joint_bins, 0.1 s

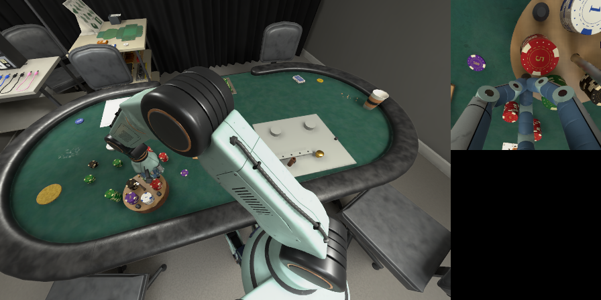R joints -36 37 88 -7 48 -21, 431 330 868, 0 0 -100, 47 88 0, 0, tips 0 -6 147, 6 5 148, -7 4 147. Torso joints 240. Base. Camera 39 179 1476, 51 -25 -83, -44 -90 0

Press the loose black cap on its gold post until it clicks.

130 120 131 129 133 125 6 128 120 129 135 132 129 122 133 129 128 128 128 128
